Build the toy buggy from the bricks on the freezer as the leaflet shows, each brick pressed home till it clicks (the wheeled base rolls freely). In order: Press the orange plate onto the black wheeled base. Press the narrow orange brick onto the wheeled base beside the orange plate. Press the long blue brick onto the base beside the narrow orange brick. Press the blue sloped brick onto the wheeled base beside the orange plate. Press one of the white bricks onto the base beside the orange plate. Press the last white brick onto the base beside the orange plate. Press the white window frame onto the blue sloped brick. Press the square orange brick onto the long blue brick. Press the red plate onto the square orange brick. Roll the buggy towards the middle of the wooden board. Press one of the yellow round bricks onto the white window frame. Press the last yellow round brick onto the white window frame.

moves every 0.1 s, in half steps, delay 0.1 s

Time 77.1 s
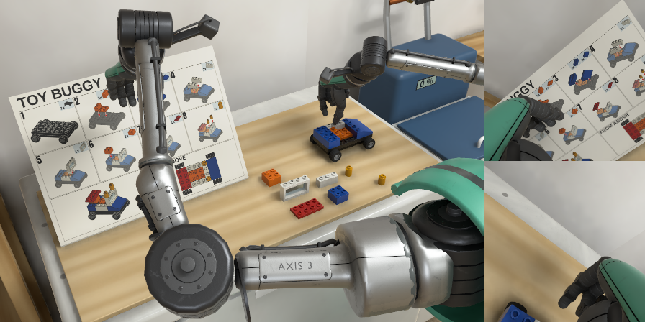C538 R551674514502600500454501589014t514526624i515567626m506544574r490540566l478539560e645633474 L459622437500600500548500412096t515512623i521394624m504394625r487393622l472396602e485615344

R502510502
R501504504t501501501
R501498504t501501501
R502492502
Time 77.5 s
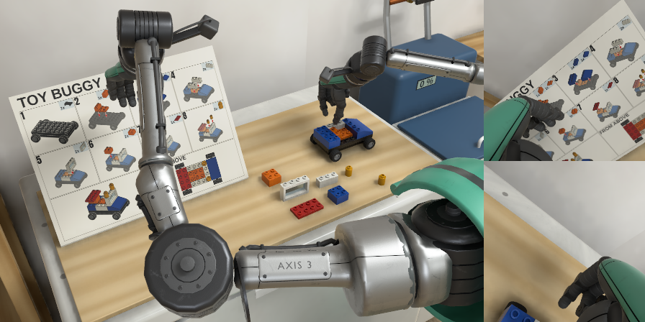C538 R551673514502600500454501589015t515525625i515567626m506544574r490540566l478539560e645633474 L458622437500600500548499412096t515512623i521394624m504394625r487393622l472396602e485615344

R502482500t501503500
R500478500
R500484500t500500499
hold
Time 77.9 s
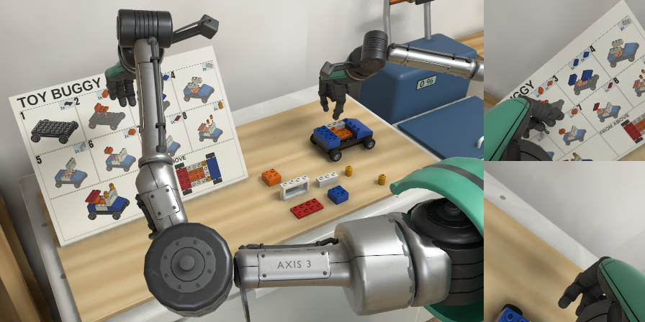C538 R552670514502600500454501589012t515528625i515567626m506544574r490540566l478539560e645632474 L458622437500600500548500412096t515512623i521394624m504394625r487393622l472396602e485615344

hold
hold
R500490490
R499482476e503486503
R495488448e502494502
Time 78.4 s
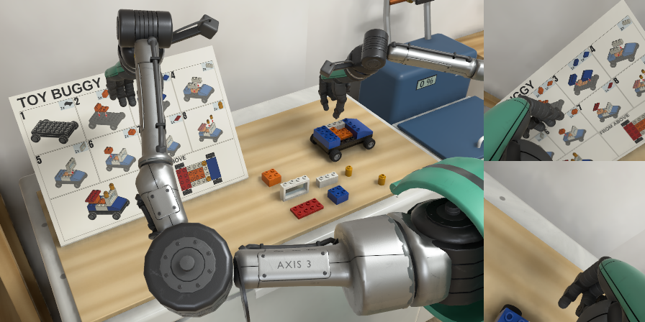C538 R551669513502600500454501589013t515527624i515567626m506544574r490540566l478539560e645631474 L458622438500600500548499412096t515512623i521394624m504394625r487393622l472396602e485615344

R491502420500502500500e500508498
R489512398e495516495
R489514390498502502500
R488514388498504502500
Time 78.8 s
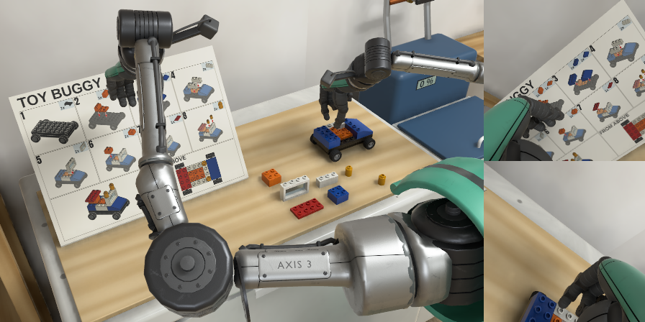C538 R549669496501600501455500589013t515527624i515567626m506544574r490540566l478539560e645633474 L458622437500600500548499412096t515512623i521394624m504394625r487393622l472396602e485615344

R487516392
R489526408
R494536432498502500500
R496538460e490516492
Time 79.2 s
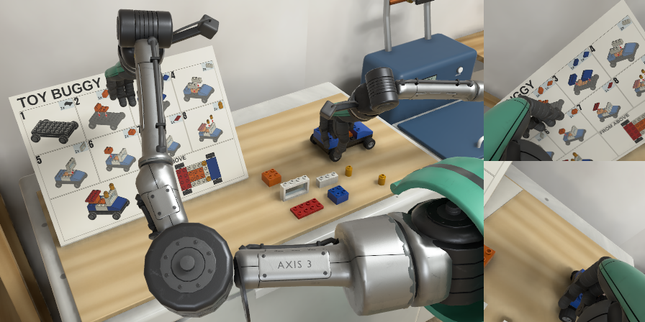C538 R547674475500600501457500590013t515527624i515567626m506544574r490540566l478539560e640639471 L458622437500600500548499412096t515512623i521394624m504394625r487393622l472396602e485615344

R499534484e497508497
R499520496
hold
hold
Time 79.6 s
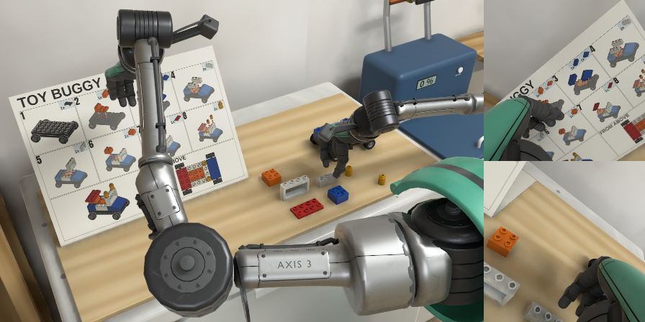C538 R546680471500600500457500591013t515527624i515567626m506544574r490540566l478539560e640640471 L458622438500600500548499412096t515512623i521394624m504394625r487393622l472396602e485615344

hold
hold
hold
R500498502
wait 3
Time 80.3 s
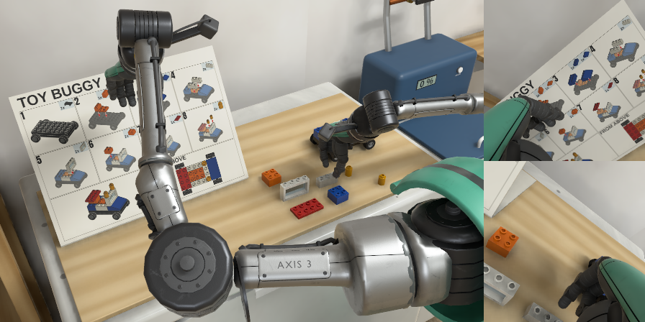C538 R546680471500600500457500590013t515527624i515567626m506544574r490540566l478539560e640640471 L458622437500600500548499412096t515512623i521394624m504394625r487393622l472396602e485615344

R502510502
R502522502500498500500
R502524502
R500520502
R500512500
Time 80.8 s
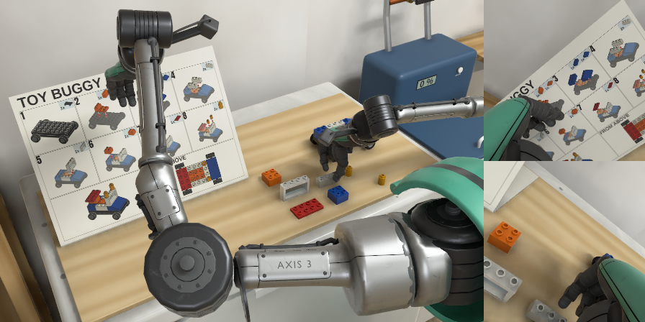C538 R547683472500600500457500590013t515527624i515567626m506544574r490540566l478539560e641642470 L458622438500600500548499412096t515512623i521394624m504394625r487393622l472396602e485615344

hold
hold
hold
Rt500504501i500494500
hold
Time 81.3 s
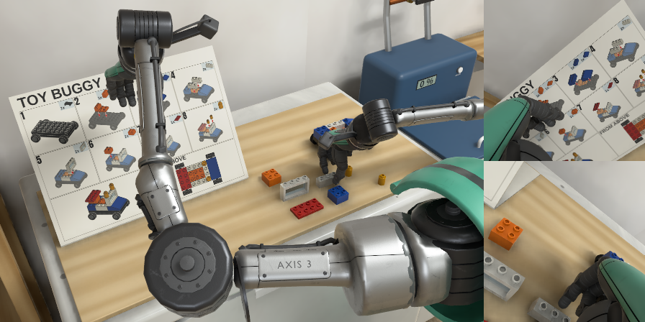C538 R547685472500600500457500590012t515527624i515566626m506544574r490540566l478539560e641642470 L458622437500600500548499412096t515512623i521394624m504394625r487393622l472396602e485615344

Rt500504500i500493499
Rt500506500i501493500
Rt500506500
Rt500504499i500496499
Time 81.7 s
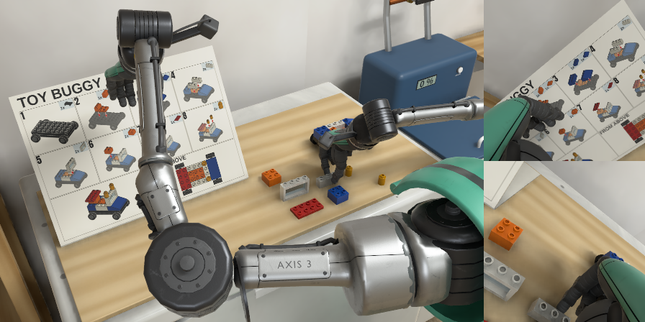C538 R547684472500600500457500590005t515532625i516559626m506544574r490540566l478539560e641642470 L458622437500600500548499412096t515512623i521394624m504394625r487393622l472396602e485615344

Rt501513495i502488494m500500498r500500498l501500498
Rt502522491i504479490m500500497r500500497
R503490503t503525490i505477489l501501497
R506472507t503525490i503476489m500500497r500500497l501500497
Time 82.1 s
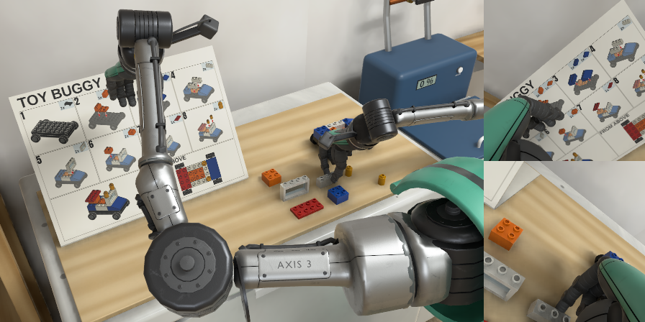C538 R547684472500600500457500590002t515534624i519558625m506544572r490540564l479539558e641642470 L458622438500600500548499412096t515512623i521394624m504394625r487393622l472396602e485615344

R514454526m500500497r500500497
R530446555502498498500m500500497l500500498
R542440583m500500497r500500497l500500498
R549438596500498498500e555460519
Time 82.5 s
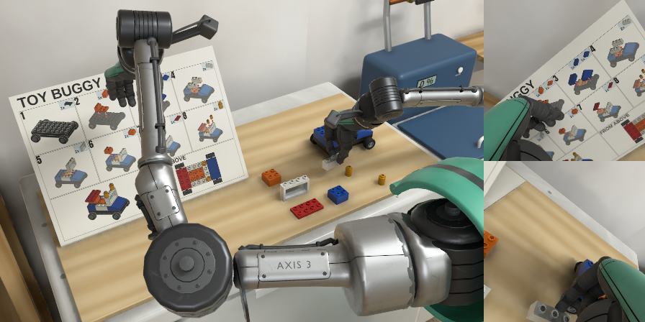C538 R552673482501600500456500590002t514534624i518558625m507544568r491540560l479539555e647637473 L458622437500600500548500412096t515512623i521394624m504394625r487393622l472396602e485615344

R548450592500498498500t505524490m500500497r500501497l500501498
R542470581500498498500
R531496557m500500497l500501498
R514518530500498500500m500500497r499501498l500501498
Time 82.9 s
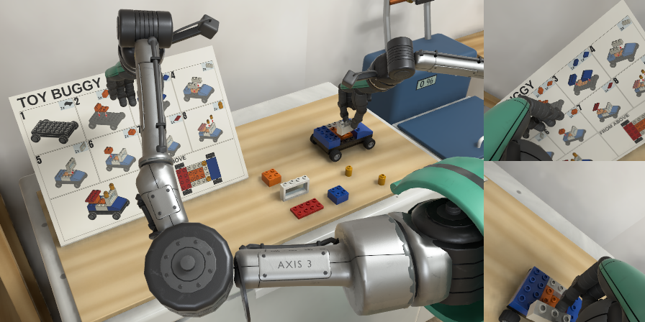C538 R561666499502600499455501589002t515534624i518558625m507544565r491541558l479540553e656632475 L458622438500600500548500412096t515512623i521394624m504394625r487393622l472396602e485615344

R504524507
hold
Rt506523491m500501499r500502499l500501499
hold
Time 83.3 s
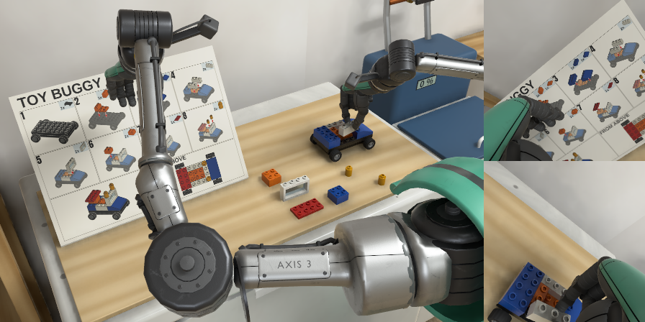C538 R562670500502600500454501589002t515534624i518558625m507544563r490542556l478541551e657633475 L458622437500600500548499412096t515512623i521394624m504394625r487393622l472396602e485615344

R502500500
R500502500503506497500
R500504500509514494500
R498502498511518494500
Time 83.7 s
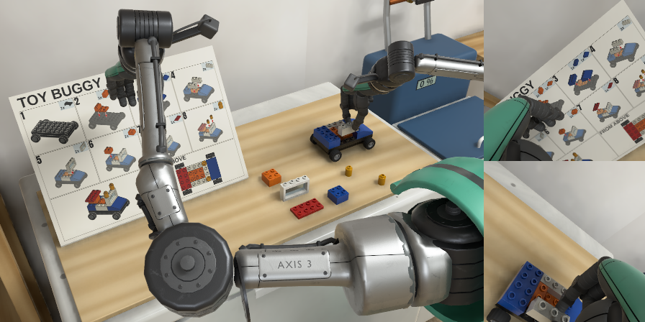C538 R562670500504600502458500591003t517534624i518558625m507545562r490543556l478542551e655633475 L458622438500600500548499412096t515512623i521394624m504394625r487393622l472396602e485615344

R498502498509514494500
R498504500505508497500
R500508500
R502508498500502500500
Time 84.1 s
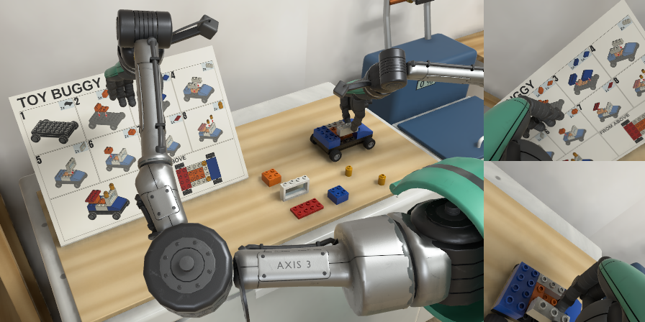C538 R562671501507600506464496593003t517534624i518558625m507545562r490543556l478542551e652633474 L458622437500600500548499412096t515512623i521394624m504394625r487393622l472396602e485615344

R500504498
R498502498
hold
R500502498
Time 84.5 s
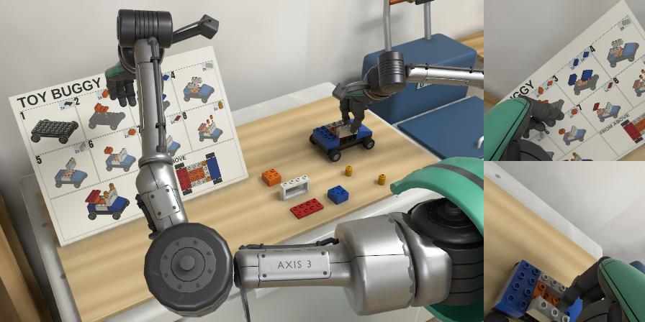C538 R561672500507600506465497594003t517534624i518558625m507545562r490543556l478542551e652634474 L458622437500600500548500412096t515512623i521394624m504394625r487393622l472396602e485615344

R500506500498500502500
R502510502497500507500
R505516503494500511500
R505520505492500512500
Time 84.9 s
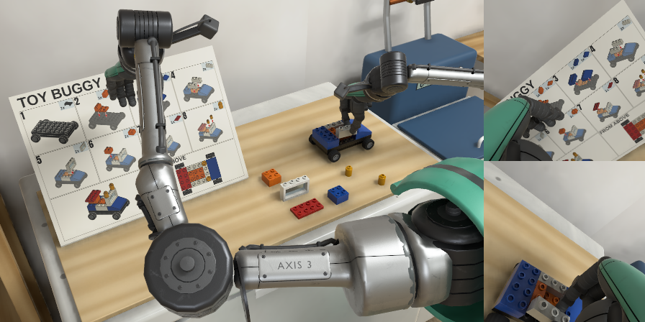C538 R561672500502600505465496594003t517534624i518558625m507545562r490543556l478542551e654635474 L458622437500600500548500412096t515512623i521394624m504394625r487393622l472396602e485615344

R505522505
R503524503
R501528504
R501530504t501524490e502502500
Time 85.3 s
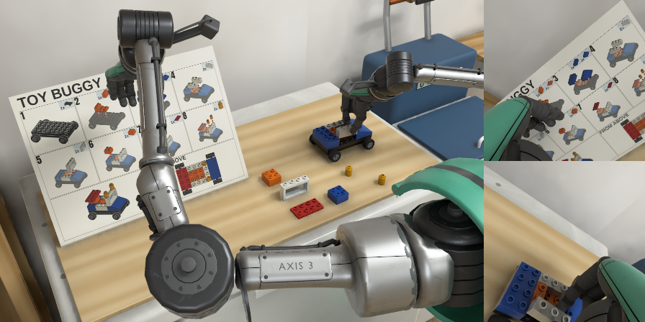C538 R561673500498600503465496594003t517533624i518557625m507545562r490543556l478542551e656636474 L459622437500600500548500412096t515512623i521394624m504394625r487393622l472396602e485615344

R501532504
R503534503
hold
hold
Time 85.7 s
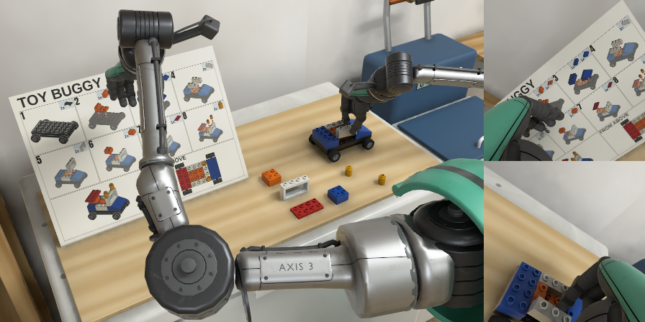C538 R561673500498600504465496594003t517533623i517557625m507545562r490543556l478542551e656635474 L459622437500600500548500412096t515512623i521394624m504394625r487393622l472396602e485615344

hold
R503518503
R503506503
R503500503
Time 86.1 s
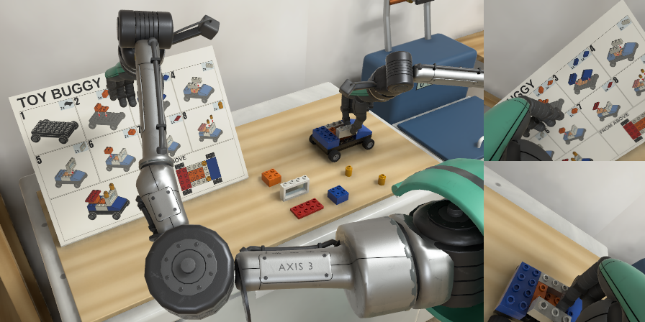C538 R561672501499600503465497594003t517533624i517557625m507545562r490543556l478542551e656635474 L458622437500600500548500412096t515512623i521394624m504394625r487393622l472396602e485615344

R500496502500498498500
R500492500500490500500
R498488498498484500500
R500492500498486500500
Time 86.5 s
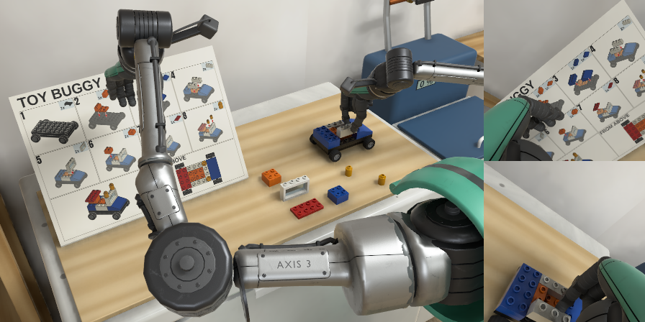C538 R561671501499600502459498591003t515533624i518558625m507545562r490543556l478542551e657634474 L458622437500600500548500412096t515512623i521394624m504394625r487393622l472396602e485615344

hold
R500500500
hold
hold
hold
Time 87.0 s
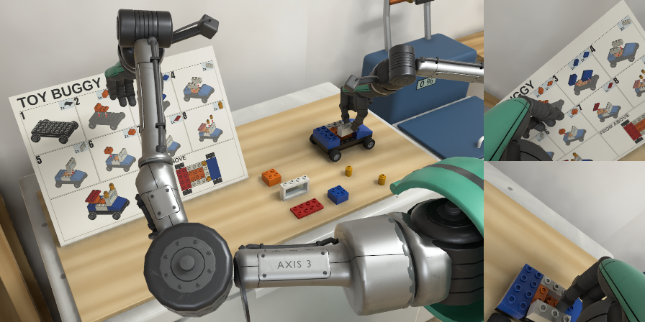C538 R561671501499600501457498590003t515533623i518558625m507545562r490543556l478542551e657634474 L458622437500600500548500412096t515512623i521394624m504394625r487393622l472396602e485615344

R500500498505506495500
R500500498510510490500
R500500498510510490500
R502500498507508494500t505524491
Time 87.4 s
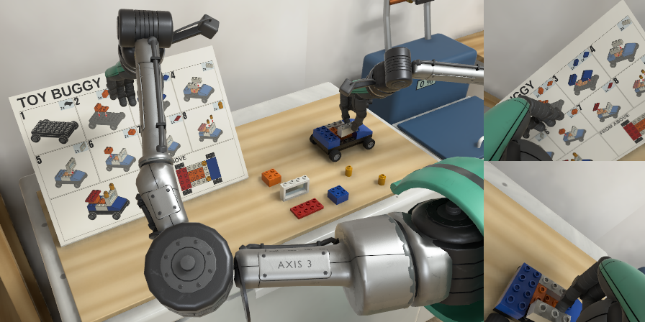C538 R561671501504600506461496592003t515533623i518558625m507545562r490543556l478542551e654633474 L458622437500600500548499412096t515512623i521394624m504394625r487393622l472396602e485615344

R502504498503504497500
R502508500
R500508500
hold
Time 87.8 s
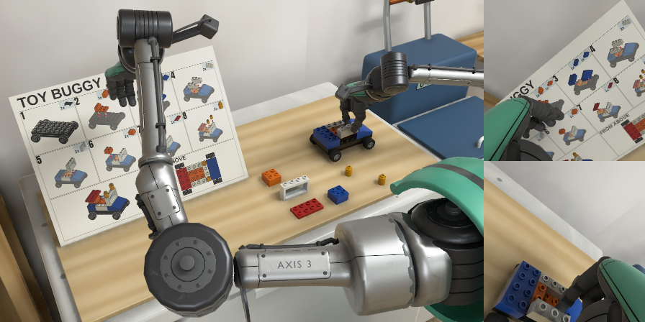C538 R561672501506600508463495593003t516533624i518558625m507545562r490543556l478542551e653634474 L458622438500600500548500412096t515512623i521394624m504394625r487393622l472396602e485615344

R498500498
R498500498
R500504498
R502508500499500504500
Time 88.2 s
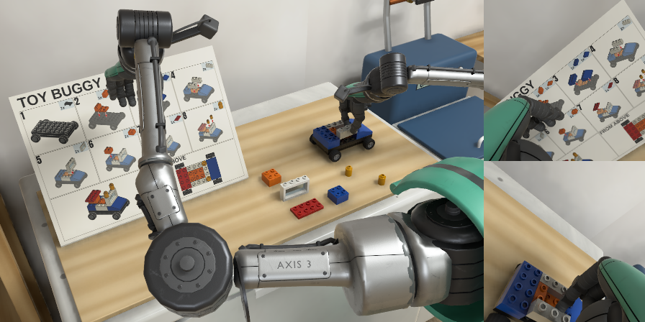C538 R561672500506600508463495593003t516533624i518558625m507545562r490543556l478542551e653634474 L458622437500600500548500412096t515512623i521394624m504394625r487393622l472396602e485615344

R502512502496500509500
R505514503493500514500
R505512503
R502508502
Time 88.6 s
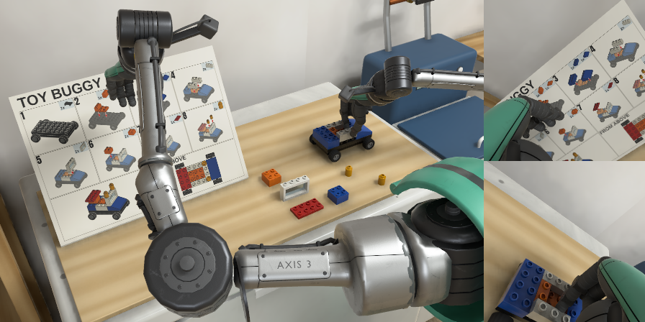C538 R562675501499600504463495593003t516533624i518558625m507545562r490543556l478542551e657636474 L458622438500600500548499412096t515512623i521394624m504394625r487393622l472396602e485615344

R498506502
R498506502
R500506500
R502506500
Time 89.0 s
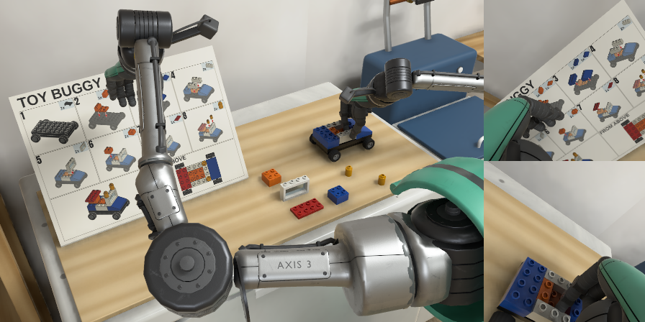C538 R561676501498600504463495593003t516533624i518558625m507545562r490543556l478542551e657637473 L458622437500600500548500412096t515512623i521394624m504394625r487393622l472396602e485615344

R502506500
hold
hold
hold
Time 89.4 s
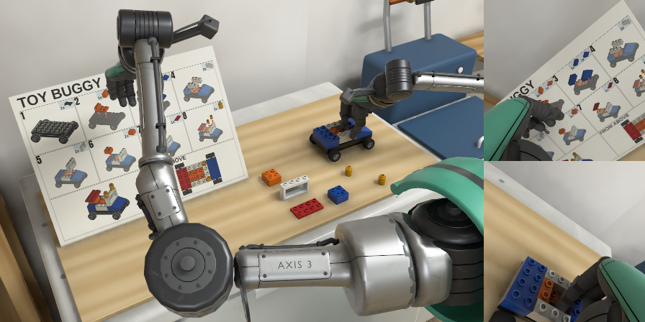C538 R561676501498600505463495593003t516533624i518558625m507545562r490543556l478542551e657637473 L458622437500600500548500412096t515512623i521394624m504394625r487393622l472396602e485615344

hold
hold
R500502500t503515495i501486494
R500498500t500503499i500497499
Rt500499500i500501500
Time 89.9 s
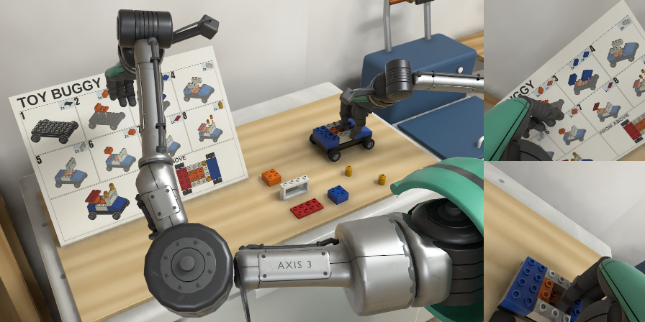C538 R561676501498600504463495593003t516533624i517558625m507545562r490543556l478542551e657637473 L458622437500600500548500412096t515512623i521394624m504394625r487393622l472396602e485615344

Rt500498500i500501500
Ri500502500
R502498500t500498500i500502500
R502488500t501496500i500505500m500499503r500498502l500499502e503488503
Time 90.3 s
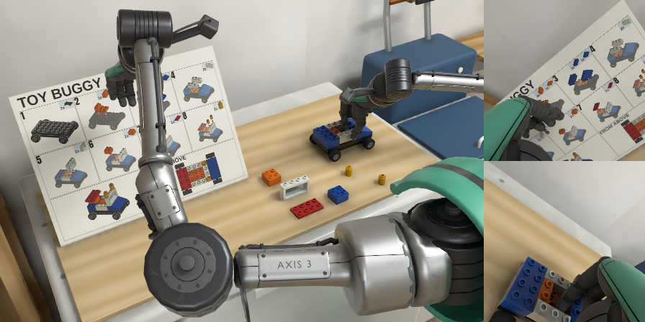C538 R561676501499600504463495593007t515531624i517561625m507545562r490543556l478542551e657637473 L458622437500600500548500412096t515512623i521394624m504394625r487393622l472396602e485615344

R502478498t500496500i499505500m500499506r500499504l500499503
R499474488498494498500i498504500m500500507r500498507l501498506
R499478476495488495500m500500506r500499506l500499504
R500488473495486495500i499501500m500500503r500499503
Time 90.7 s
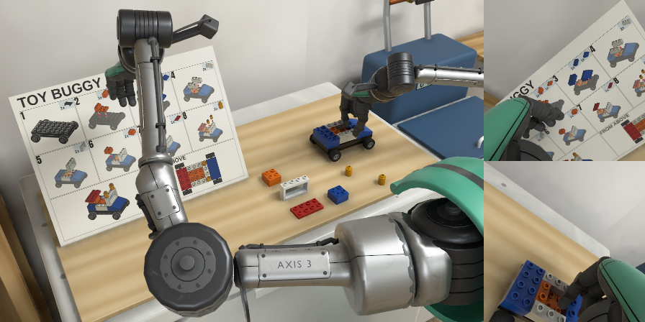C538 R561672498500600503460498591013t515527624i516566625m507544569r490541562l478540556e657634474 L458622437500600500548500412096t515512623i521394624m504394625r487393622l472396602e485615344

R501500477495490495500m500500502r500500502l500500502
R501506487495494497500m500500502r500500502
R499508496
R500512500m500500502r500500502l501500501
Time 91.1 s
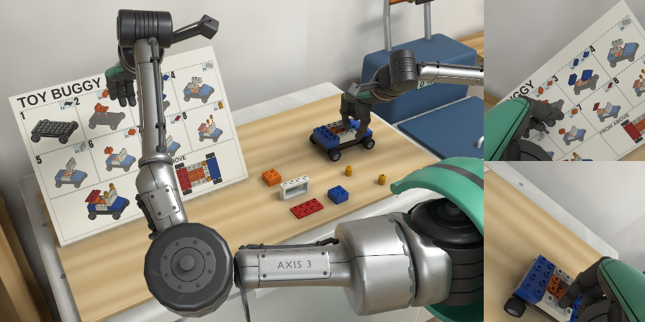C538 R561672495502600500455501589013t515527624i515566625m507544572r490541564l478540558e657634474 L458622437500600500548499412096t515512623i521394624m504394625r487393622l472396602e485615344

R500516498m499500502l501500501
R502522498t500500501
R500524500l500499501
Ri499502501m500500501r500499501
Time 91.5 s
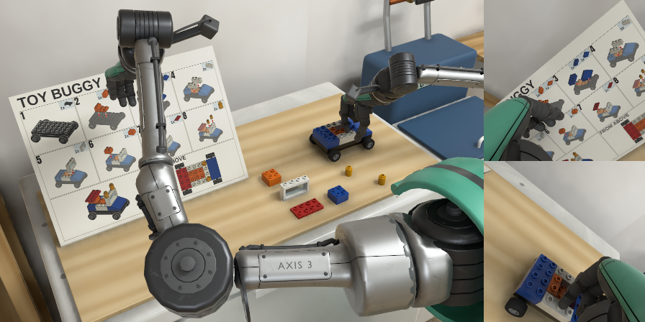C538 R561673495501600501455499589013t515526625i515566625m506544574r490541565l479540559e657635474 L459622437500600500548500412096t515512623i521394624m504394625r487393622l472396602e485615344

hold
R504514499
R504508499
R502504500
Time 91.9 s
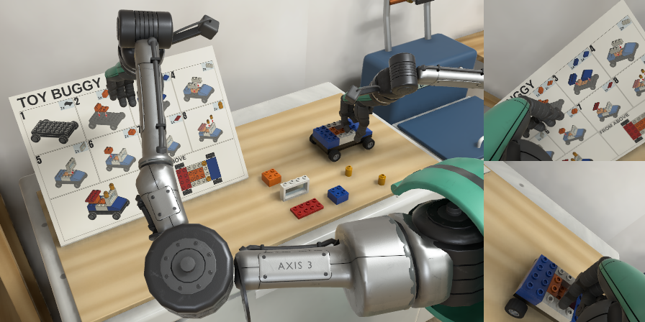C538 R561673495501600501455500589013t515527625i515566625m506544574r490540566l478539559e657635474 L458622437500600500548500412096t515512623i521394624m504394625r487393622l472396602e485615344

R502498500i500502501
R502488500
R500480500
R500482500i500499500
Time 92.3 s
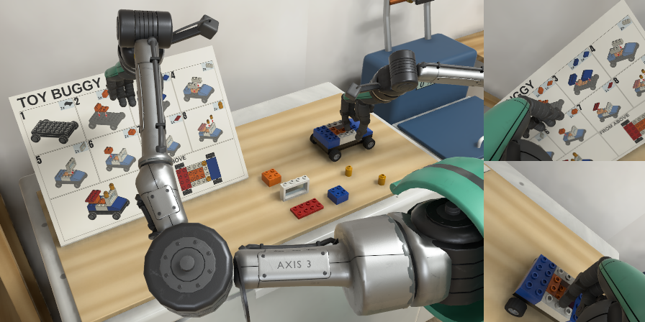C538 R561671495502600500455501589014t515527625i515568626m506544574r490540566l478539559e657634474 L458622438500600500548499412096t515512623i521394624m504394625r487393622l472396602e485615344

hold
Ri500498499
R500500500
R498498498
R492488493
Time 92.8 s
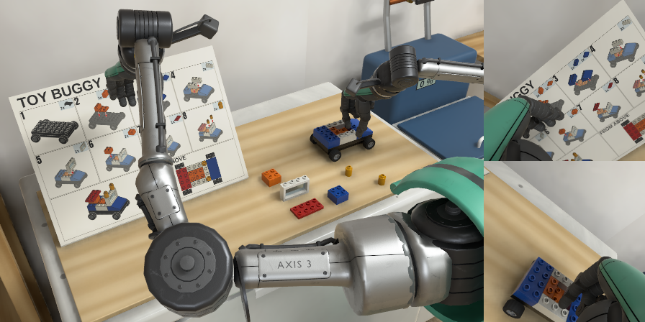C538 R561670495502600500455501589013t515527625i515566625m506544574r490540566l478539559e656634474 L458622438500600500548500412096t515512623i521394624m504394625r487393622l472396602e485615344

R484480483
R463488461e461492500
R440500441e438498497
R425506426500500502500e420504490
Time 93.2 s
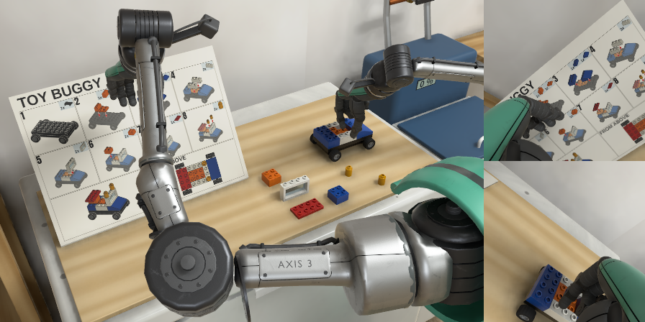C538 R554668488502600500455501589013t515527625i515566625m506544574r490540566l478539559e648633474 L459622438500600500548500412096t515512623i521394624m504394625r487393622l472396602e485615344

R417510419e412508482
R417508417e409506474
R419508417e409504468
R425510424500500502500e419502466
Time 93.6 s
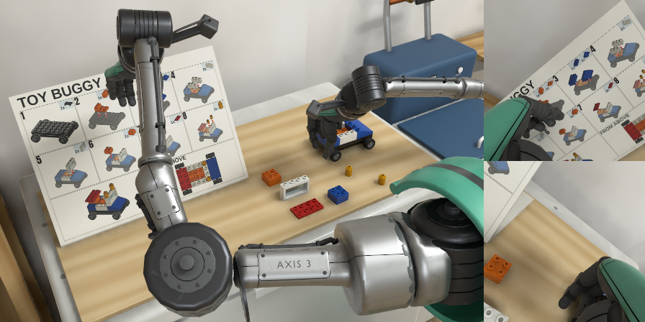C538 R536670471501600500455500589013t515527625i515566625m506544574r490540566l478539559e629634469 L458622438500600500548499412096t515512623i521394624m504394625r487393622l472396602e485615344

R435512434
R458520458
R479526480
R495518495
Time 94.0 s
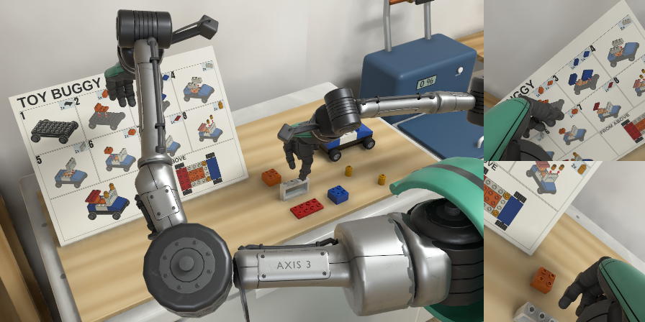C538 R526674461501600500455500589013t515527625i515566625m506544574r490540566l478539559e619635463 L458622437500600500548499412096t515512623i521394624m504394625r487393622l472396602e485615344

hold
hold
hold
R500510502
